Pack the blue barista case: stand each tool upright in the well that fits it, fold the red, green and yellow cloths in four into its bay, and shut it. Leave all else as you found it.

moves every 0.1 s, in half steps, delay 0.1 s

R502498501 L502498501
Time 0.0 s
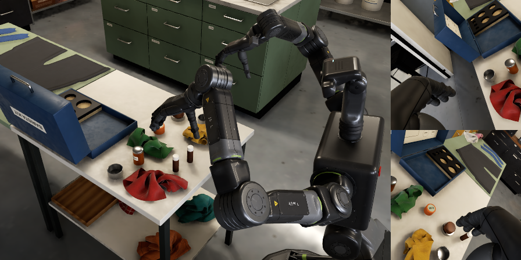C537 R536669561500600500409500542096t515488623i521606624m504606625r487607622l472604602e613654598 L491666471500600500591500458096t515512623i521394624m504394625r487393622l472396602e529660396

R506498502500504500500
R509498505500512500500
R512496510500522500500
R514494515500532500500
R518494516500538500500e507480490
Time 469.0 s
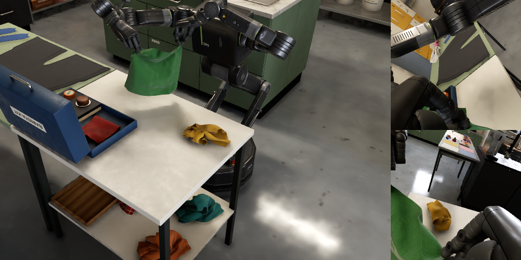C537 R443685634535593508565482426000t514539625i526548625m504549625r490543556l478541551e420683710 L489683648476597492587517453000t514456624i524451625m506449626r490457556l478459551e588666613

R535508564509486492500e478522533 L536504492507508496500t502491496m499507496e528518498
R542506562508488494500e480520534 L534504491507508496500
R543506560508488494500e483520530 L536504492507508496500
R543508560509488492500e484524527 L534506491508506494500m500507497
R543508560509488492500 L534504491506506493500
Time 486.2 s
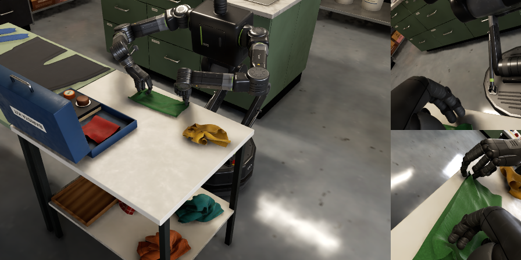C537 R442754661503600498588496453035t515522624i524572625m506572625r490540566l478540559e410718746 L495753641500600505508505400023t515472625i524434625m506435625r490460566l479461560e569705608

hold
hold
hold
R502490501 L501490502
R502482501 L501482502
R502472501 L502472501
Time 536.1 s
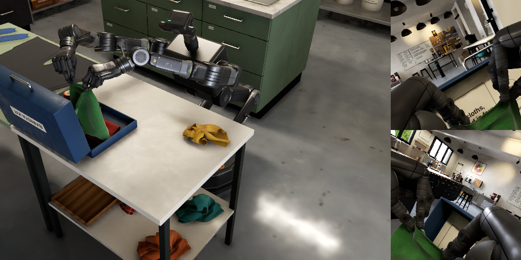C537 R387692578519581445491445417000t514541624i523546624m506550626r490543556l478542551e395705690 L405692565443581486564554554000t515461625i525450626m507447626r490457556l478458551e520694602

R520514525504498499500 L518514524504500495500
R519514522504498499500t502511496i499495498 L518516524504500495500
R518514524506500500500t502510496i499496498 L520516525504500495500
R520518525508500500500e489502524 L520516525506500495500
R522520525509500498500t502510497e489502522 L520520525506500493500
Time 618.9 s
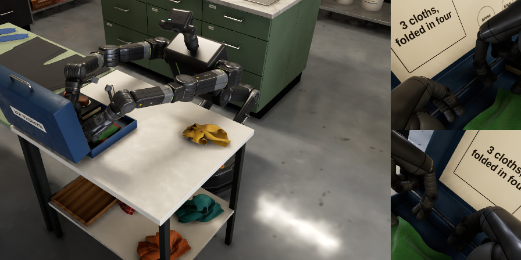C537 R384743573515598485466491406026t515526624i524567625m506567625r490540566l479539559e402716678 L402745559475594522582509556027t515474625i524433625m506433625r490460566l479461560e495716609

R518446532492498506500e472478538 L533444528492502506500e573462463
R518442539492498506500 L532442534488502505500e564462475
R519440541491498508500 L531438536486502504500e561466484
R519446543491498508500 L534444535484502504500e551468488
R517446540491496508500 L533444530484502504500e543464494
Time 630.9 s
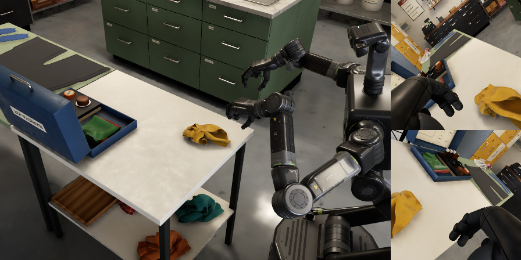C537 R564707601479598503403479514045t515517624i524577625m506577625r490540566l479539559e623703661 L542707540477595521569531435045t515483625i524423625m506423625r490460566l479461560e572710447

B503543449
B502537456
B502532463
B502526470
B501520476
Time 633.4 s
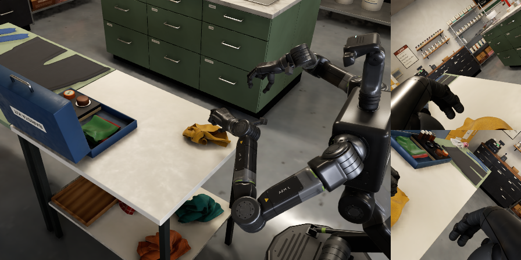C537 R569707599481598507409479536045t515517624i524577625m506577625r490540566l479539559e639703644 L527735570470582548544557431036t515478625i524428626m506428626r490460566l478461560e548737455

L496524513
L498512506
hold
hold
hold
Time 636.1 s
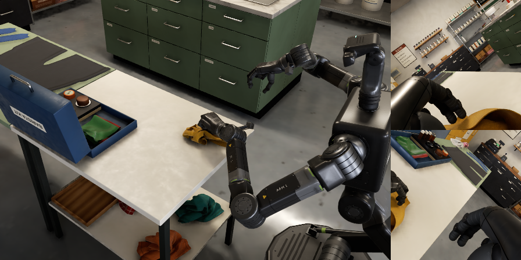C537 R569707599481598507409479536045t515517624i524577625m506577625r490540566l479539559e639703644 L518747580470582548544557430019t515471625i524438626m506436626r490460566l478461560e549741463

L497494489t500495500i500507500m500506500
L498494491t500495500i500507500m500506500
L500492494t500495500i499508499m500506500
L500492494t500495500i499507498m500506499
Lt500495500m500506500
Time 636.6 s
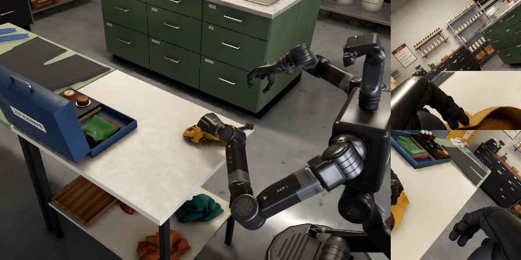C537 R569707599481598507409479536045t515517624i524577625m506577625r490540566l479539559e639703644 L517746577470582548544557430001t515463625i524449626m506446626r490460566l478461560e549740461

Lt500493499m500506499
L502498499t501492499m500503499
Lt502487496i499505498m499505497r500500499l500500499
Lt503479493i497508497m499509495r500500497l501500497
Lt503473489i496511495m498512493
Lr500500497l501499497
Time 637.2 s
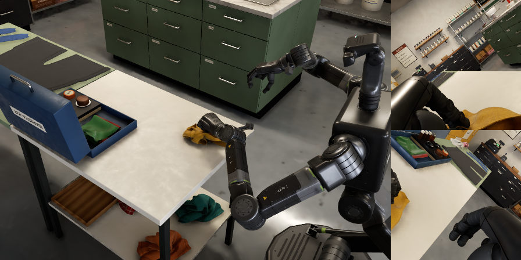C537 R569707599481598507409479536045t515517624i524577625m506577625r490540566l479539559e639703644 L517745577470582548544557431000t514462626i524453625m507450626r490460565l479461558e549739460

Lr500500497
Lt503476490i494509496r500500497l500500498
Li494509496r500500497l500500498
Ll500500498
Li497511495r500499497l500499498
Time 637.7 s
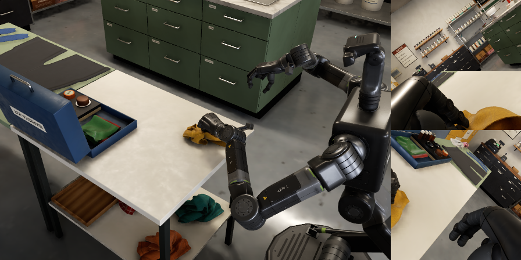C537 R569707599481598507409479536045t515517624i524577625m506577625r490540566l479539559e639703644 L517745577470582548544557431000t514459625i522452625m502452625r490460560l479460554e549739460

Ll500499498
R501500498499498502500 L501490498l500499498
R499504496499492504500 L499480496498498499500r500499499
R498512491500486508500 L498466493495498496500l500499499
R497518489499482512500 L498456491493496496500r499499499
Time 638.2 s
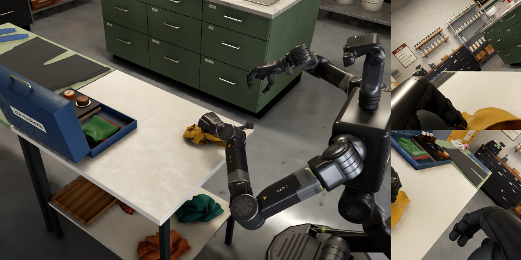C537 R568708598479598506408478534045t515517624i524577625m506577625r490540566l479539559e640704644 L517744576470582548544557430000t513459625i520451625m502451625r490459557l478459551e548738460

R497520489498478514500 L498448491491496495500r499499499e477460508
R495520488498476514500 L496444491491496495500r499498499e476456510
R493522488498476514500 L496440486492496493500
R491522489496476513500 L497438482493494490500r500499500
R491524489494474513500 L497434480493492488500
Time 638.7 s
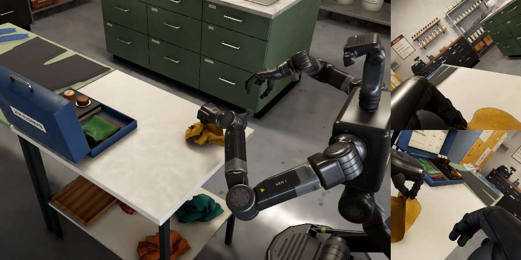C537 R566713595468595500407468516045t515517624i524577625m506577625r490540566l479539559e648712646 L516732574472587541549550428000t513459625i520451625m502451625r490457556l478458551e543729462

R490522491494474513500 L497434480493492490500
R490522491496476513500 L497436480491494489500
R488522490496476513500 L497432480491494489500
R488524490494476513500 L497432480493494488500
R488524490495474511500 L497434480493492490500
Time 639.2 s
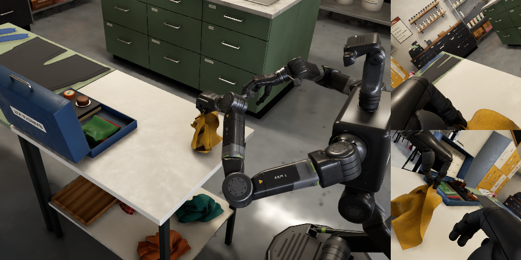C537 R563719592459590488409458497045t515517624i524577625m506577625r490540566l479539559e658720647 L515715569479592533558539429000t513459625i520451625m502451625r490457556l478458551e538718465

R491522489495474511500 L496434478493492490500
R489522488496474513500 L496434478491494489500i500513494
R490520491497478512500 L497442482493494490500
R493516494495484509500 L500454487494496492500e493462510
R497508495496490505500 L500472492i496512495
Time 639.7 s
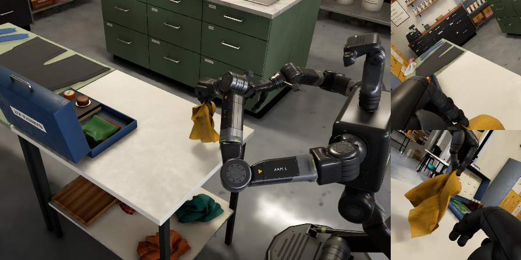C537 R560725589454585475416449479045t515517624i524577625m506577625r490540566l479539559e664725646 L514700564487596526566528430000t514459625i524451625m502452625r490457556l478458551e536707470

L500486494499498498500
hold
hold
hold
hold
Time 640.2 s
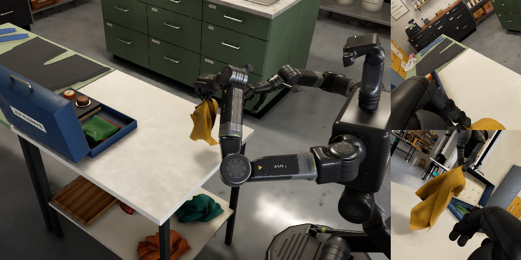C537 R559726589453584472419447477045t515517624i524577625m506577625r490540566l479539559e665726646 L514696562489596524568525431000t515459625i526453625m502453625r490457556l478458551e535703470

Li494510496
L502500501
hold
hold
hold
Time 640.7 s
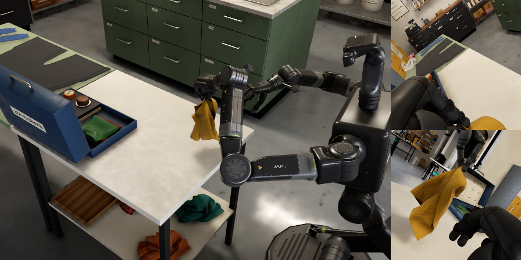C537 R559726589453584472419447477045t515517624i524577625m506577625r490540566l479539559e665726646 L514697563489596524567525431000t515459625i525452625m502453625r490457556l478458551e535704471

hold
hold
hold
hold
hold
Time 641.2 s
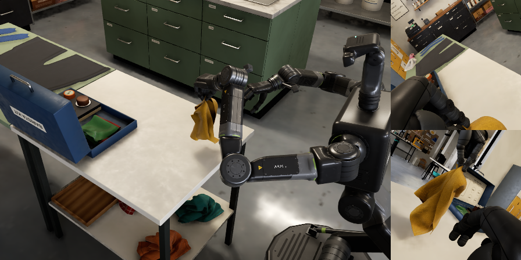C537 R559726589453584472419447477045t515517624i524577625m506577625r490540566l479539559e665726646 L514697563489596524567525431000t515459625i524452625m502453625r490457556l478458551e535704471

hold
hold
hold
hold
hold
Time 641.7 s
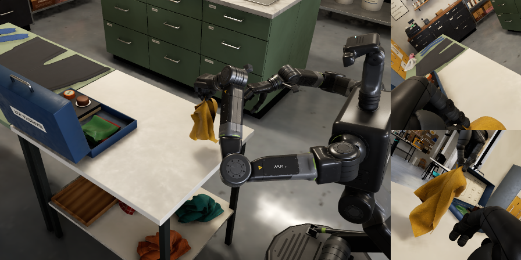C537 R559726589453584472419447477045t515517624i524577625m506577625r490540566l479539559e665726646 L514697563489596524567525431000t515459625i524452625m502453625r490457556l478458551e535704471

hold
hold
hold
hold
hold
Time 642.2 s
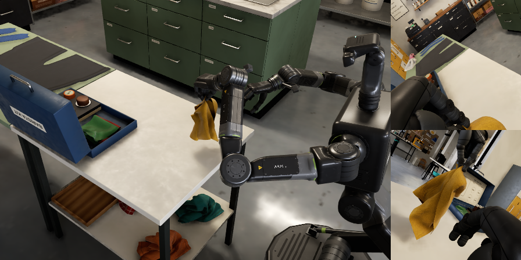C537 R559726589453584472419447477045t515517624i524577625m506577625r490540566l479539559e665726646 L514697563489596524567525431000t515459625i524452625m502453625r490457556l478458551e535704471

hold
hold
hold
hold
hold
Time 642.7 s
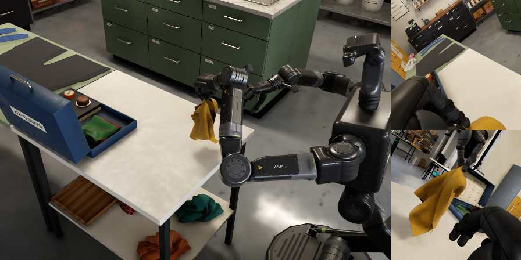C537 R559726589453584472419447477045t515517624i524577625m506577625r490540566l479539559e665726646 L514697563489596524567525431000t515459625i524452625m502453625r490457556l478458551e535704471

hold
hold
hold
hold
hold
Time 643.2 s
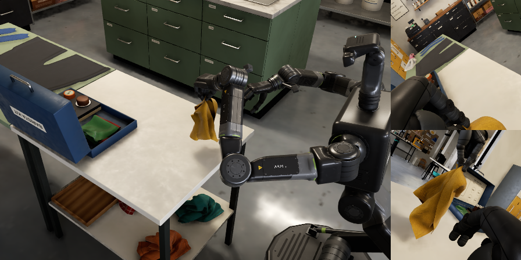C537 R559726589453584472419447477045t515517624i524577625m506577625r490540566l479539559e665726646 L514697563489596524567525431000t515459625i524452625m502453625r490457556l478458551e535704471

hold
hold
hold
hold
hold
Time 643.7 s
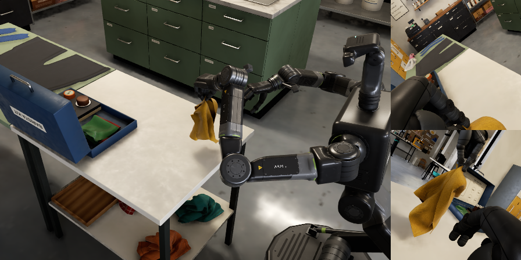C537 R559726589453584472419447477045t515517624i524577625m506577625r490540566l479539559e665726646 L514697563489596524567525431000t515459625i524452625m502453625r490457556l478458551e535704471

hold
hold
hold
hold
hold
Lm503502498
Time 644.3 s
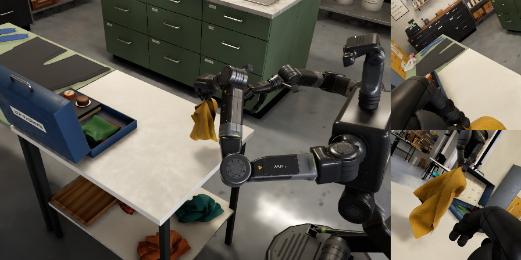C537 R559726589453584472419447477045t515517624i524577625m506577625r490540566l479539559e665726646 L514697563489596524567525431000t515459625i524452625m502453625r490457556l478458551e535704471

Lm500495500
Lm500495500
Lm501495500
Lm501495500
Lm501495500
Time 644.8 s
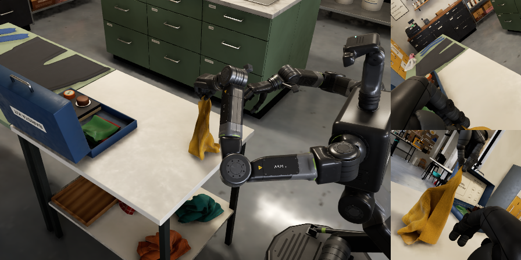C537 R559726589453584472419447477045t515517624i524577625m506577625r490540566l479539559e665726646 L514697563489596524567526431000t512455624i525452625m504444626r490457556l478458551e535704471

Lm500496500
Li496509496m500496500
Lm500496499
Lm500496499
Lm500496499
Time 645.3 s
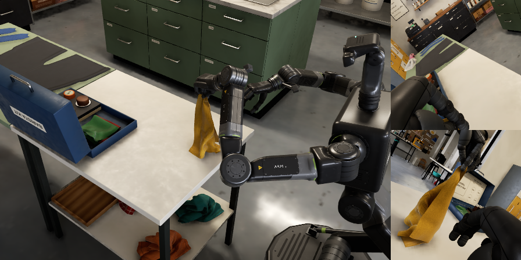C537 R559726589453584472419447477045t515517624i524577625m506577625r490540566l479539559e665726646 L514697563489596524567526431000t510446620i522456623m504433626r490457556l478458551e535704471

Lm500496500
hold
hold
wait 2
Lm500503500
Lm500504501
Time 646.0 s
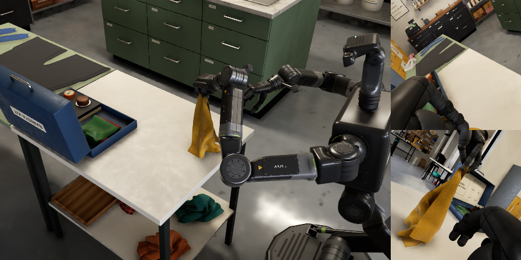C537 R559726589453584472419447477045t515517624i524577625m506577625r490540566l479539559e665726646 L514697563489596524567526431000t511444619i522457623m504429626r490457556l478458551e535704471

Lm500507499
Lm500508498
Lm500508497
Lm500508498
hold
hold
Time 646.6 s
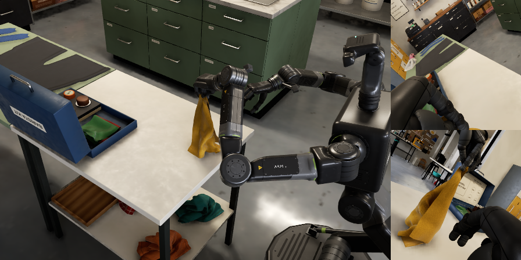C537 R559726589453584472419447477045t515517624i524577625m506577625r490540566l479539559e665726646 L514697563489596524567526431000t510444619i522457623m503432626r490457556l478458551e535704471

Lm501508497
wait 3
R499496498495504503500t500501500i500499500m500499500 L502494499500496500500
R495496496490510505500 L502488501500494500500
R492496493486516506500 L501482502501490502500
R490494493481520509500i500499500m500499500 L501480504499486502500
R488494490476522510500 L503478505500484500500
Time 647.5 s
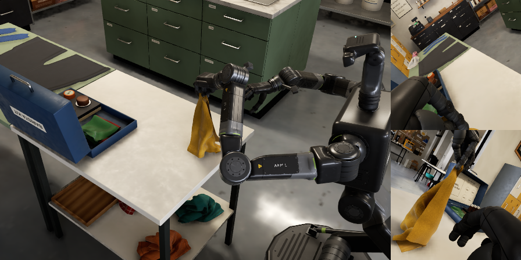C537 R558726588449581470419444485043t515518624i524576626m506576625r490540566l479539559e665729645 L513695563487596524570526434000t510445619i522457623m503433626r490457556l478458551e535702472

R488494490476522510500 L503478505500484500500
R488494490476522510500 L503478505500484500500
R488492490478522510500 L501478504500484500500
R488494490478524510500 L501478502500484500500
R488494490478524510500 L501478502500484500500
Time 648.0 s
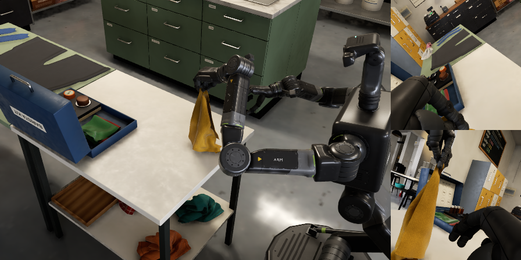C537 R554724586437569465424437513042t515518624i524575625m506575625r490540566l479539559e663743636 L513690564484596522579526444000t510445619i522457623m503433626r490457556l478458551e535698477

R488494490476522510500 L501478504500484500500
R488494490476522510500 L503478505499484502500
R488494490478522510500 L503478505499484502500
R488494490478524510500e480552425 L503478505500484500500
R488492490478524510500e481546422 L501478504500484500500
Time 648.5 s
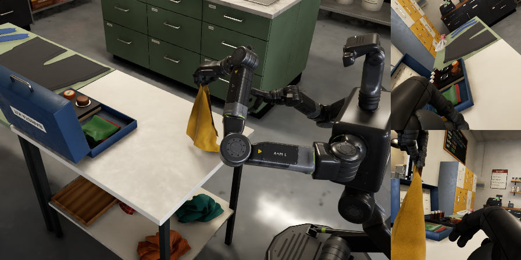C537 R550723584424556466435436541042t515518624i524575625m506575625r490540566l479539559e659759620 L513685566481596519586526456000t510445619i522457623m504433626r490457556l478458551e535693483

R487494488476522510500 L501478504500484500500
R487494488476522510500 L503478505500486500500
R488494490476524510500e481530424 L503480505500486500500
R488494490478524510500e480520438 L503478505499484502500e505472518
R488494490478522510500e480514446 L503478505499484502500e506466514
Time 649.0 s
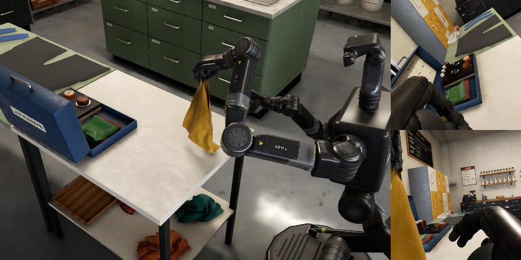C537 R546721582414543473451443565042t515518624i524575625m506575625r490540566l479539559e654769599 L513680567479596517591526468000t510445619i522457623m504433626r490457556l478458551e536687489

R489494488476522510500e478510448 L502476507500484500500e509466513
R489492488476524510500e475504451 L502476507500484500500e508466515
R487494488478524510500e474502455 L503478505500484500500e511468514
R486494490478522510500e473498457 L503478505500484500500e511468514
R486494490476522510500e471496463 L503478505500484500500e511468514
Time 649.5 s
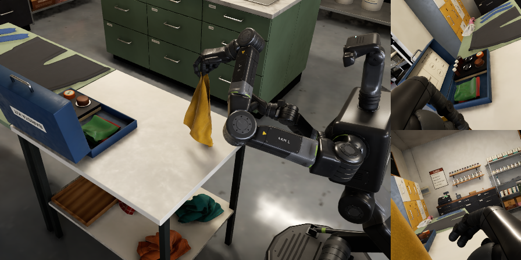C537 R542719580406530484471454584042t515518624i524575625m506575625r490540566l479539559e648772586 L513675568476596513595526481000t510445619i522457623m504433626r490457556l478458551e538679492

R488492490478522510500e470492468 L501478504500484500500e513468514
R490492491483518508500e472492475 L501482504500488500500e511474512
R493494494486514504500e478492483 L503486505500492500500e508480507
R497496495 L503490503499496502500e505486504
R501498498498502501500
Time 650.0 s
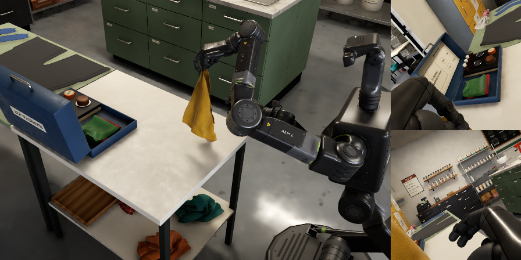C537 R539718578402521496489469594042t515518624i524575625m506575625r490540566l479539559e641770578 L513671569475596510596525493000t510445619i522457623m504433626r490457556l478458551e541671495

R502498501
hold
hold
L502498499
hold
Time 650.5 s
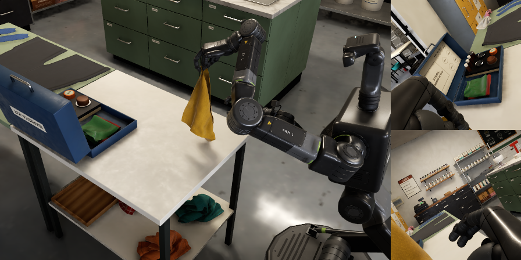C537 R538718578402521496490470595042t515518624i524575625m506575625r490540566l479539559e641770578 L513670570475596510596526493000t510445619i522457623m504433626r490457556l478458551e541670495

R501500502
hold
hold
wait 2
Re499496510 L502498499500504500500
Re498494520 L503496497500510500500e497496480
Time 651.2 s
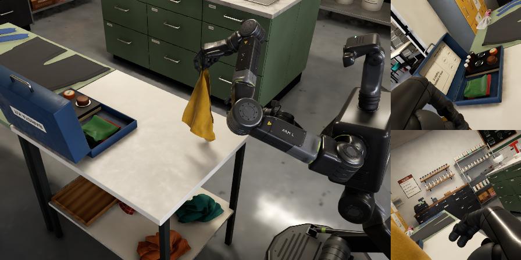C537 R538718578402521496490470595042t515518624i524575625m506575625r490540566l479539559e641770578 L513670569475596510596526493000t510445619i522457623m504433626r490457556l478458551e541671495

R504498501500498500500e498494529 L504496493500518500500e495492467
R504500501500496500500e498496529 L505496491500524500500e492498462
R504500501498496501500e500496529 L505496491499528502500
R502500501498496499500e498494529 L502496492499528502500
R502498501500496500500e498492529 L502496492498526499500
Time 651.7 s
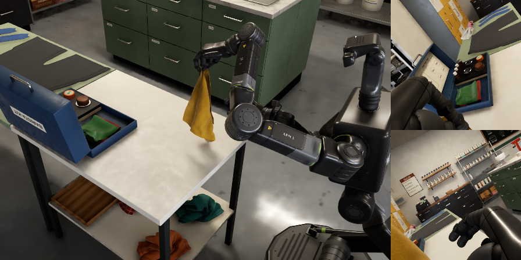C537 R538718578402521494488471595042t515518624i524575625m506575625r490540566l479539559e641769585 L513670568476596514593527475000t510445619i522457623m504433626r490457556l478458551e540670488

R504500501500496500500e500492529 L502496492498526499500
R504500501500496500500e500492527 L504496493499526502500
R504498501500496500500e500492527 L505496491499526502500
R504500501498496499500e499492527 L505498491498528499500
R504500501498496499500e500492527 L503496490498528499500
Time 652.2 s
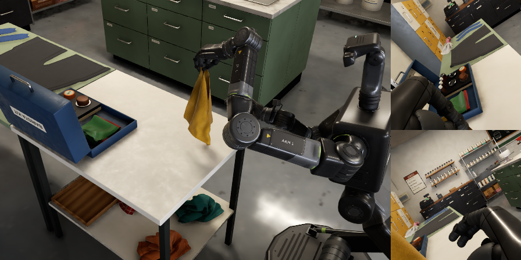C537 R539719578403521490484471594042t515518624i524575625m506575625r490540566l479539559e641767591 L513670566480596518585527454000t510445619i522457623m504433626r490457556l478458551e538674481

R503500503500496500500e503494520 L502496492499526502500
R504498501500496500500e505498512 L504494493499526502500
R504500501500496500500e504500507 L504496493498526499500
R504500501499496502500e504500507 L503496490498526499500
R503500503498496501500 L502496492499526502500
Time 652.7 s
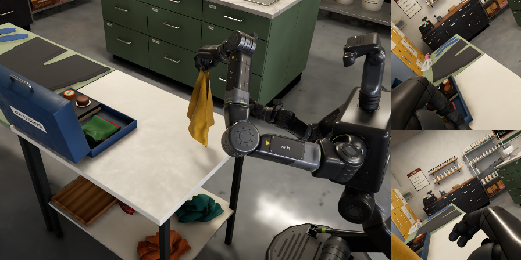C537 R539719578403521487481471594042t515518624i524575625m506575625r490540566l479539559e641766596 L513669564484596521571526435000t510445619i522457623m503433626r490457556l478458551e537677475

R504500501498496499500 L502498492499526502500
R504498501500496500500 L504496493500526500500
R504500501500496500500 L504496493498526499500
L502496492498526501500
R503500503500496500500 L502496492498526501500
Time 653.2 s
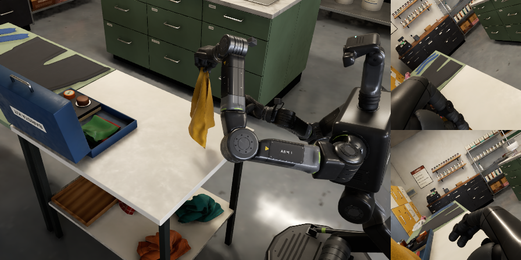C537 R539720578404521483478472593042t515518624i524575626m506575625r490540566l479539559e643766598 L514669562489597523554526420000t510445619i522457623m503433626r490457556l478458551e536680472

L502496492499528502500
R504500501498496499500 L504496493500528500500
R504500501498496499500 L504496493498526499500
R504500501 L504496493498526499500
R504500501499496502500 L504496493499526502500
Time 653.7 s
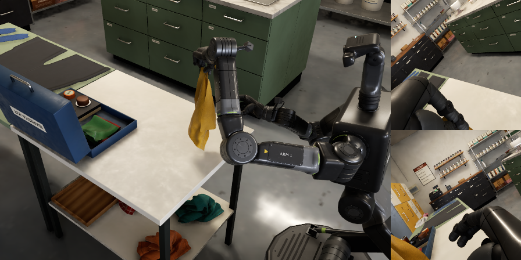C537 R539720579404521480475473593042t515518624i524575625m506575625r490540566l479539559e644766599 L514669560494597524533525409000t510445619i522457623m503433626r490457556l478458551e536682472

L504496493499526502500
R504500501500496500500 L504496493498526501500
R504498501498496499500 L504496493498528501500
R503498503498496499500 L504496493498526501500
R503500503500496500500 L504496493498526499500
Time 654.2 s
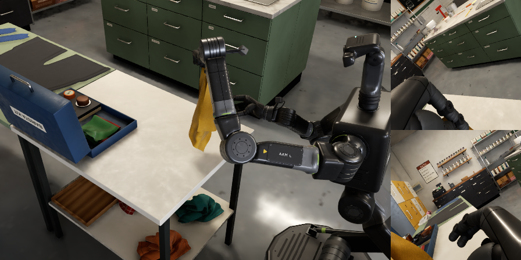C537 R540721579405521477472474592042t515518624i524575625m506575625r490540566l479539559e645766601 L514669558498597524510524403000t510445619i522457623m503433626r490457556l478458551e536683473

R503500503500496500500 L504496495500526500500
R504500501 L502496492499526502500
R504500501500496500500 L504496493498526501500
R504500501500496500500 L504496493498528501500
R503500503499496502500 L504496495498528501500
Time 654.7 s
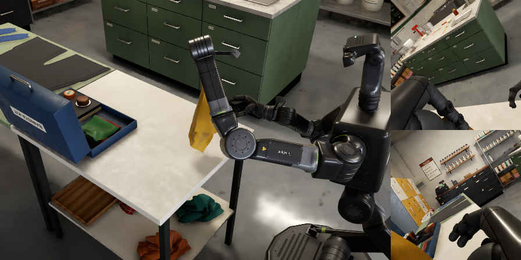C537 R540721579406521473468474591042t515518624i524575625m506575625r490540566l479539559e646766602 L514668556504597522487523403000t511445619i522457623m503433626r490457556l478458551e536682477

R504500501498496501500 L504496493498526501500
R502500501498496499500 L504496493498526499500
R502498501500496500500e505502497 L504496493498524499500
L504496495499522502500
R504500501500498500500 L503496497499516502500
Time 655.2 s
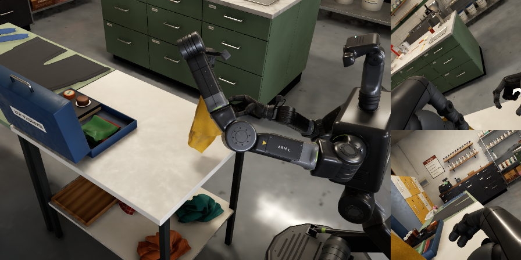C537 R540722579407521470466474590042t515518624i524575625m506575625r490540566l479539559e648766604 L515668554508598520466521409000t511445619i522457623m503433626r490457556l478458551e537679483

hold
hold
L502498499
hold
hold
